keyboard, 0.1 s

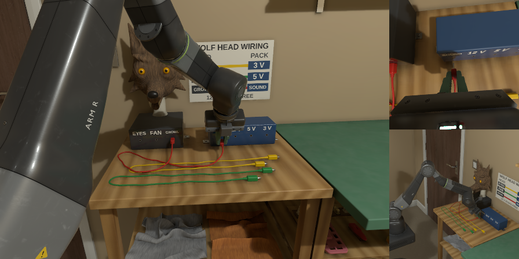R 78 303 720, -2 86 51, 100 0 4, 12. Camera 347, -1 34 94, 100 3 0

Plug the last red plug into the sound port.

> a1 r1 w1 k2 x12
